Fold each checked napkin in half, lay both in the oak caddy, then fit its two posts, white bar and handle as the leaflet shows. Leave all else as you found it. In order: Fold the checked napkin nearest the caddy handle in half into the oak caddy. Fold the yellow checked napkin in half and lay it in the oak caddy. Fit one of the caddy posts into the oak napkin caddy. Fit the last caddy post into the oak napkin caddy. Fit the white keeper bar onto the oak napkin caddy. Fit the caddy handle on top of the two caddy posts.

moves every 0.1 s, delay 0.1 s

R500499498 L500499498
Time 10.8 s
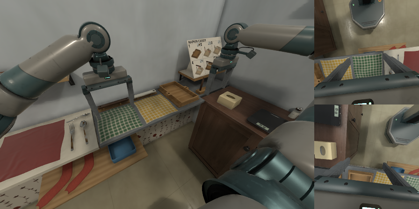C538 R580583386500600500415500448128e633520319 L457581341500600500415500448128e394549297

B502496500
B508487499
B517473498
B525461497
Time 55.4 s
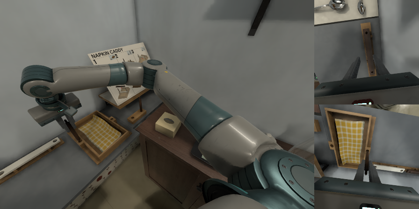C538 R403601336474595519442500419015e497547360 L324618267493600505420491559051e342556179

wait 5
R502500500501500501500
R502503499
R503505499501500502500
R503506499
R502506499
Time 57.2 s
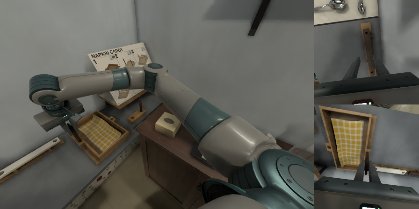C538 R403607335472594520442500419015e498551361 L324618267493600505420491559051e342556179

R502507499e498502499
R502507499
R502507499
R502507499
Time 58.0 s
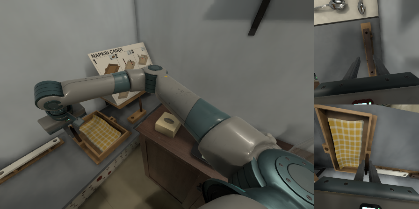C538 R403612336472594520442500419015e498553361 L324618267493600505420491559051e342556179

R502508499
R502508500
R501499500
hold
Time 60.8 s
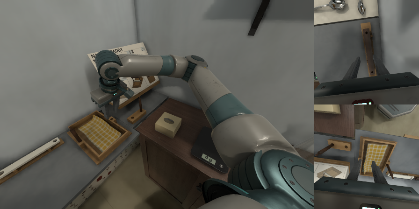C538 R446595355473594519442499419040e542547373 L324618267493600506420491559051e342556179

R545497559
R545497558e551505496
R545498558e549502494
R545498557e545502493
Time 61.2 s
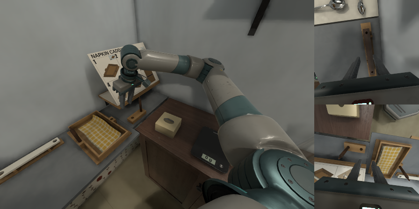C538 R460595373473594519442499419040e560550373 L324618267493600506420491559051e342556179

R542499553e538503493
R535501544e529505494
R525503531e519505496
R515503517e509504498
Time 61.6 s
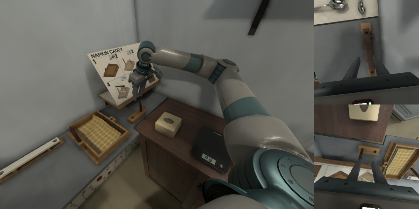C538 R472594390473595518442499419040e573550370 L324618267493600506420491559051e342556179

Re504503499
R503500502
hold
hold
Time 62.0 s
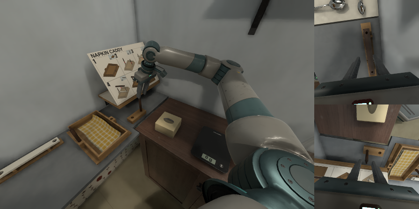C538 R476595394473595519442500419040e576551370 L324617267493600505420491559051e342556179

hold
R498511501
R495523503
R492535506
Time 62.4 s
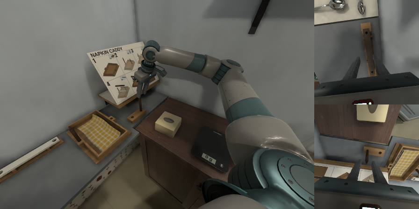C538 R476596394473594519442500419040e576550370 L324617267493600506420491559051e342556179

R491541507
R491539507
R493534505
R495522503
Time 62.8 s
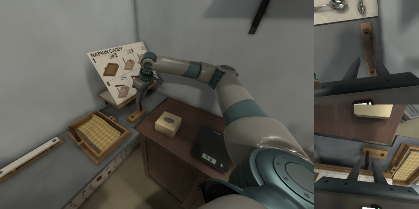C538 R473608396474595519442500419040e574556370 L324617267493600505420491559051e342556179

hold
R500504500
hold
hold
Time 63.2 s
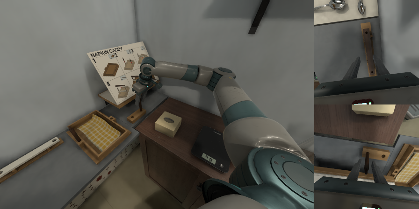C538 R472612397473595519442500419040e573559371 L324617267493600505420491559051e342556179

R501499500500500500460
hold
hold
hold
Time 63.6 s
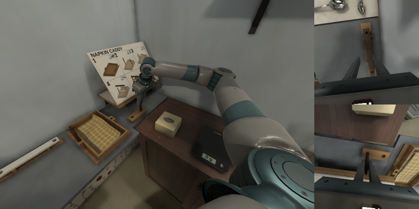C538 R472612397474595519442500419015e573559371 L324617267493600505420491559051e342556179

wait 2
R501484499
R500469498e495483501 Le499501503
R495458490
R488458480
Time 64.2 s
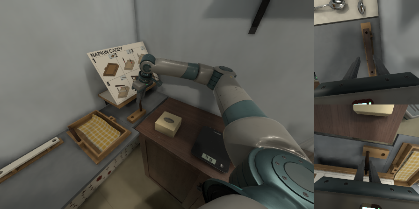C538 R471607397473595519442500419015e573558370 L324617267493600505420491559051e342556179

R476469464
R466482451
R460493442
R457497439e453494505
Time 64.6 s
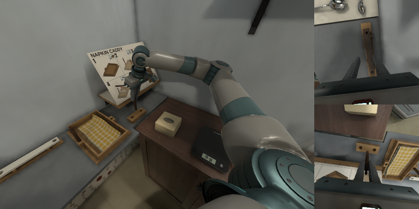C538 R465599389473595519442500419015e567552372 L324617267493600505420491559051e342556179

R457499438e448492503
R456499441
R451500459
R447499482
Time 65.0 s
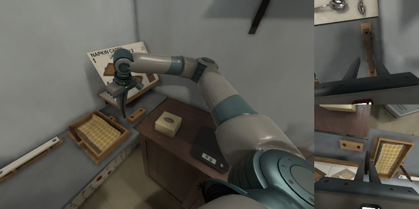C538 R450598368474595519441500419015e552549373 L324617267493600505420491559051e342556179

R450499507
R459499522
R472500524
R483500520
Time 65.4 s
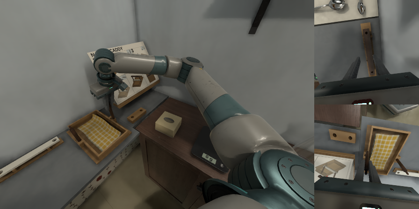C538 R435598369474595518442500419015e536548372 L324617267493600505420491559051e342556179

R491503513
R495505507
R498506503
hold
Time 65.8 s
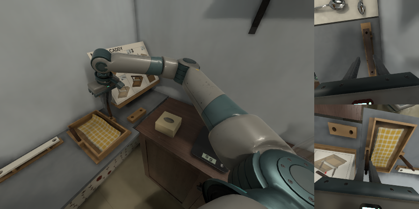C538 R431599373474595519442500419015e532549372 L324617267493600505420491559051e342556179

hold
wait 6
R501500500
R501502500501500501500
R501504500
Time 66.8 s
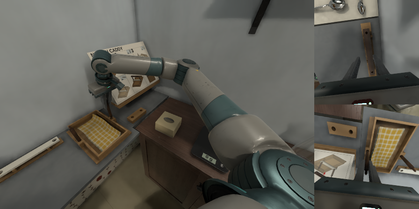C538 R431600374474595519442500419015e532550372 L324617267493600505420491559051e342556179

R501506500
R501507499
R501507499500500501500
R501507499
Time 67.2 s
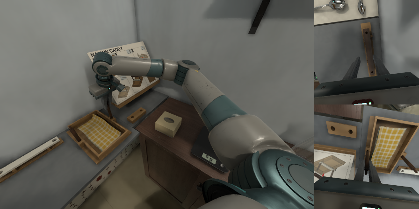C538 R431602374473594520442500419015e532551372 L324617267493600505420491559051e342556179

R501507500
R501507500
R502508499e499502500
R502508499
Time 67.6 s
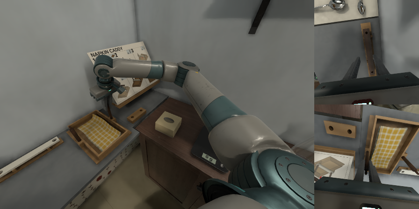C538 R430604374472594520442500419015e533553372 L324617267493600505420491559051e342556179

R502507499
R502507499
R502507499
R502507500
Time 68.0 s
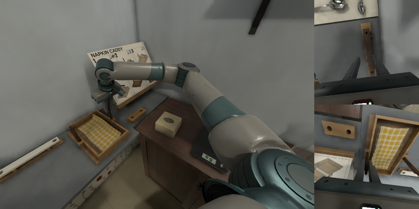C538 R430607374472594520442500419015e533554372 L324617267493600506420491559051e342556179

R502507500
R502508500
R502508499
R502508499
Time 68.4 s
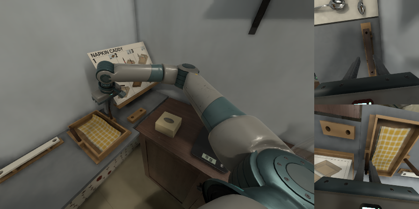C538 R430609374472594520442500419015e533556372 L324617267493600505420491559051e342556179

R502508499
R502507499
R502507499
R502508499
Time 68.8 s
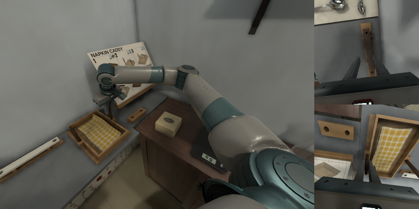C538 R430611374472594520442500419015e533557373 L324617267493600506420491559051e342556179

R501499500500500500500
hold
hold
hold
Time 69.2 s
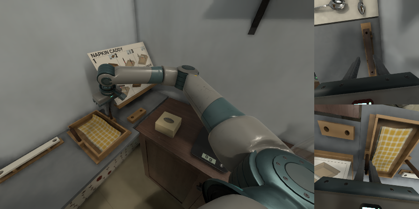C538 R430611374472594520442500419015e533557373 L324617267493600506420491559051e342556179

R502500499500500500500
hold
R502500499500500499515
R502500499499500499509
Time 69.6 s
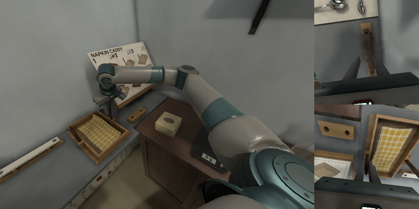C538 R430611374471594520442500419015e534557373 L324617267493600505420491559051e342556179

hold
hold
R502497499 L502498501500500500509
R510491493 L510498510
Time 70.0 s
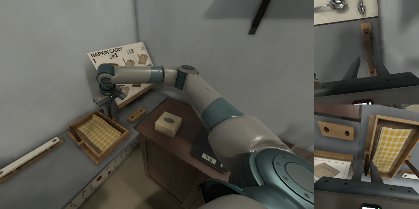C538 R431612374472594520442500419024e533557372 L324617267493600505420491559051e342556179

R521482486 L520497522
R534471478 L533496536
R544464472500500499526 L542495547500500501500
R551460473 L548495554501500501500
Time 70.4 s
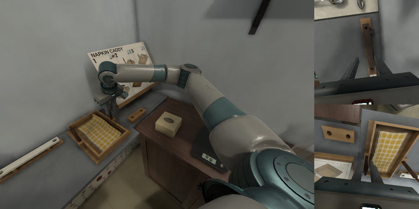C538 R435608370472594520441500419024e537555373 L328617272493600505420491559060e341556184

R558461479 L550496557e495497560
R564466492499500499500 L551496558e497496562
R567471505 L551496558e500495566
R569477515 L549495556501500501500
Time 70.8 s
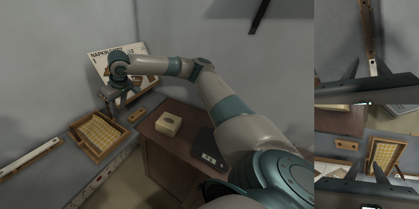C538 R451596363473594520441500419050e550549373 L343616289492600506420490559060e339556201

R567480520e567492490 L546496552
R559484519e558495489 L538497545
R548486515 L530499539
R531491509 L515503532
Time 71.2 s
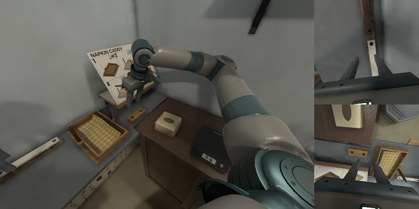C538 R471589368473594519441500419050e571546370 L357615305491599506420489559060e340554219

R516495505500500499500 L503506526
L497506518
R502499500
L498501503
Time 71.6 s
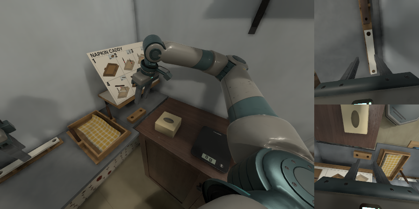C538 R479587371473594519442500419050e578546368 L360616315491599506420489559060e342555229

hold
hold
hold
hold
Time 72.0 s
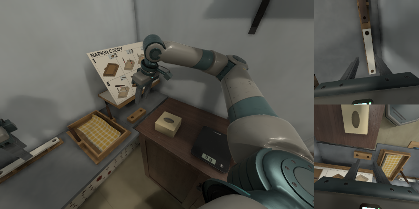C538 R479587371474595519442500419050e578546368 L359617316491599507420489559060e342555229

hold
hold
R500499499 L500499499
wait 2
R500499499 L494507501499500498492
L489515504497500496500
L487523505496500495500
R500499499 L488527505
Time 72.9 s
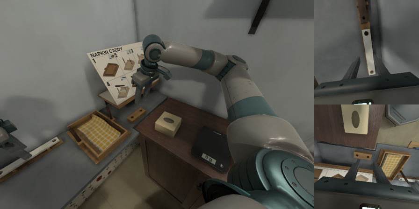C538 R479587371474595519442500419050e578546369 L358618316493600506419491559052e342556230

L492527503498500498500
L496524501
L499517500
hold
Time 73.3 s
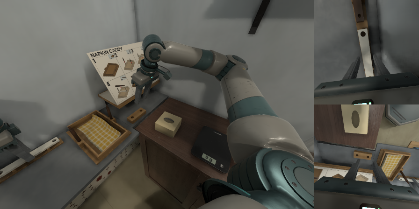C538 R479587371474595519442500419050e578546368 L355627318497600502419496559052e343560232

hold
hold
hold
L500499499500500500460
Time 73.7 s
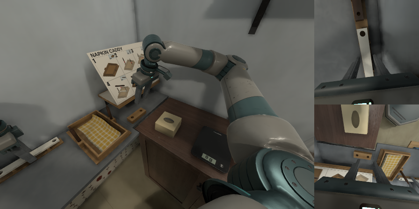C538 R479587371474595519442500419050e578546368 L355629318496600502419496559052e343562232

L500499499500500500460
L500499499500500500460
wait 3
L503484498e500491501
L504469497e499483500
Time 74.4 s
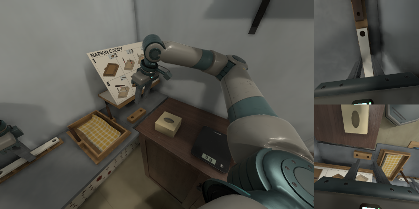C538 R479587371474595519442500419050e578546368 L354629318496600502419496559033e343562232

L507451495
L510441493
L512434491
L514431491
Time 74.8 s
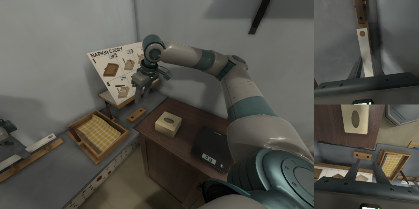C538 R479587371474595519442500419050e578546368 L356618317496600503419495559033e342556231

L519432496
L528439504e508469517
L540456516
L550475528
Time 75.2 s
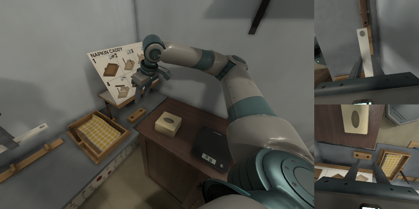C538 R479587371474595519442500419050e578546369 L361597316496600503419495559033e343547233

L557489537
L560496541
L561498542e527494555
L561499541e530494555
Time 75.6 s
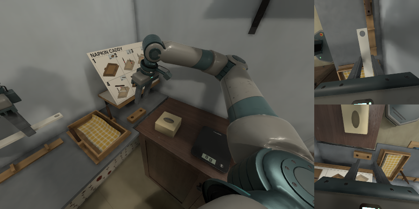C538 R479587371474595519442500419050e578546368 L377591325496600502419496559033e349542247

L561499541e533494554
L560499542e536494553
L559499541
L555499539
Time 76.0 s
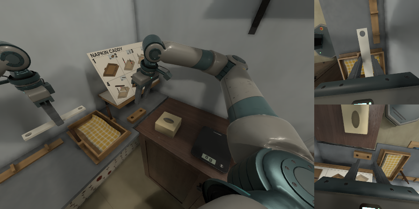C538 R479587371474595519442500419050e578546368 L396591338496600502419496559033e359540263

L546499531
L536499523
L524499515
L516500510501499499500
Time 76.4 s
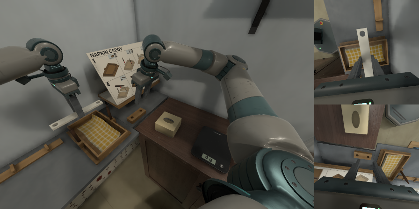C538 R479588371474595519442500419050e577546368 L411591349496600502419496559033e370538276

L511501507
L509503505
L506506503
L504508501
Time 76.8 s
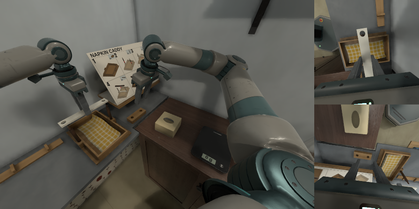C538 R479587371474595519442500419050e578546368 L415592352497600502419496558033e373539280

hold
L501504499
L500501499
hold
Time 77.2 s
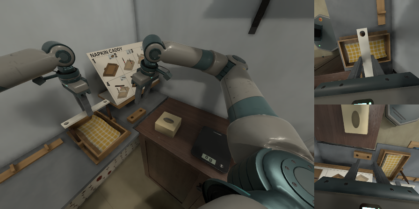C538 R479587371473595519442500419050e578546368 L417594353497600502419496558033e373540281

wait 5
L499499498
hold
hold
L498502498
L498506498500501501500
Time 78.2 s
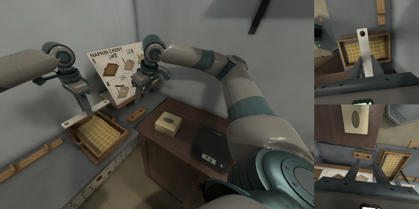C538 R479587371473595519442500419050e578546368 L417594353497600502419496558033e373540281

L498510498
L499514498
L499516498500500500500
L499517498
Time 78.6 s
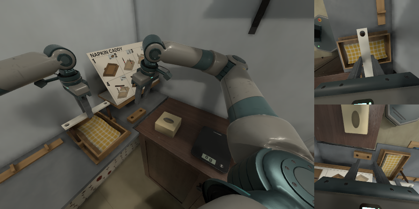C538 R479587371473595519442500419050e578546368 L416597353496600502419496559033e373542281

L499517498e499510501
L500516498e500509502
L500511499e500506501
Le500503500
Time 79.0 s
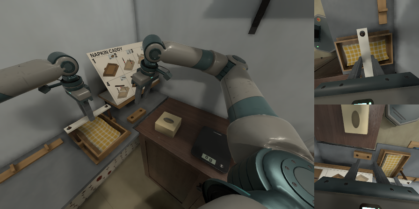C538 R479587371474595519442500419050e578546368 L416603353496600502419496559033e372545280

L500502499
hold
hold
hold
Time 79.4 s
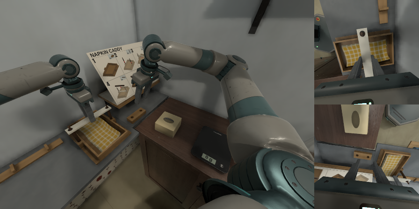C538 R479587371474595519442500419050e578546368 L416604353496600502419496559033e372545280

L500511498
L500523498
L499536498
L499540499
L499537499
